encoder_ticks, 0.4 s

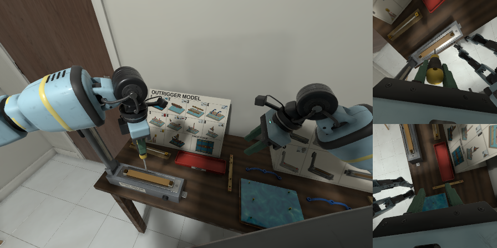R joints 42 59 -18 125 -95 92 -15, 391 -275 271, 22 41 -88, 89 -46 0, 50. L joints 101 21 -86 96 -90 98 0, 446 70 276, 2 7 -100, -96 -26 -4, 33. Torso joints 509. Base. Head -10 41. Camera 108 -15 642, 74 -14 -66, -18 -98 0
2522,2724,1842,3470,965,3089,1874,50,3200,2288,1066,3142,1019,3159,2050,33,509,0,0,2048,1930,2514

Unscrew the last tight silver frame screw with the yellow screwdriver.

2522,2724,1842,3469,965,3089,1873,50,3203,2328,1057,3129,1001,3165,1430,0,508,0,0,2048,1929,2514
